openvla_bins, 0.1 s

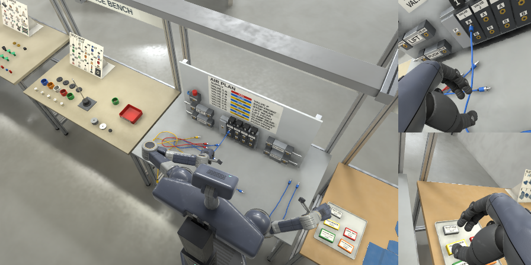R 659 424 1645, 16 24 96, 91 -42 -5, 27, tips 15 26 125, 23 68 125, 6 68 125, -10 40 66, -21 39 60. L 76 176 1919, 13 52 85, -20 85 -49, 27, tips 15 -26 125, 23 -68 125, 6 -68 126, -10 -40 66, -21 -39 60. Base. Camera 2748, -6 -54 -84

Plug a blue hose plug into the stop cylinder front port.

128 128 128 128 128 128 72 128 128 128 128 128 128 128 128 128 128 128 128 128 128 128 140 140 129 128 132 133 72 128 128 128 128 128 128 128 128 128 128 128 128 128 128 128 128 128 128
